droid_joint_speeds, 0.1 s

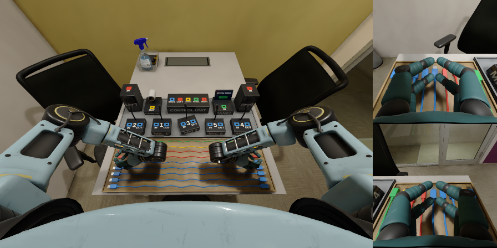R joints 70 27 -131 100 -122 113 93, 314 -328 73, 0 -91 -42, -100 0 0, 4, tips 19 -11 130, 19 9 129, -19 9 129, -19 -9 129. L joints 71 24 -131 99 61 -113 -87, 317 314 73, 1 91 -42, 100 -1 0, 3, tips 19 11 129, 19 -8 129, -19 -8 129, -19 9 128. Torso joints 747. Base. Head 0 57. Camera 123 0 683, 54 0 -84, 0 -100 0

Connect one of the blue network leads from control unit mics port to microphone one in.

[-0.12, -0.10, -0.03, -0.22, -0.05, -0.10, -0.03, 0.89, 0.000, 0.000, 0.000, 0.000, 0.000, 0.000, 0.000, 0.000, 0.000, 0.000, 0.000, 0.000, -0.15, -0.14, 0.00, -0.26, -0.03, 0.08, -0.03, 0.91, 0.000, 0.056, 0.028, 0.000, -0.091, 0.045, 0.000, -0.091, 0.046, 0.000, 0.092, 0.046, 0.000, 0.000, 0.000, 0.00, 0.00, 0.00]
